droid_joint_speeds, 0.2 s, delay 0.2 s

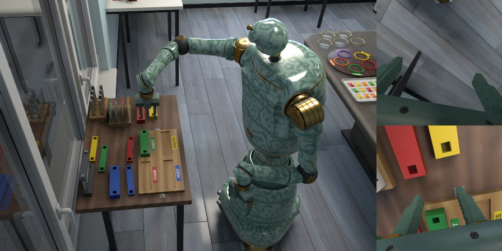R joints 93 46 -91 86 115 -99 -4, 562 -282 854, 1 0 -100, -97 26 -1, 52. L joints -3 9 -7 124 60 -139 76, 317 234 685, 0 0 -100, -18 98 0, 110. Torso joints 257. Base. Camera 917 1064 2029, -29 -69 -67, -93 37 2

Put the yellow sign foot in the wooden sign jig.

[-0.08, 0.59, 0.08, 0.25, 0.00, 0.02, -0.35, 0.53, 0.00, 0.00, 0.00, 0.00, 0.00, 0.00, 0.00, 0.00, 0.000, 0.000, 0.000, 0.00]
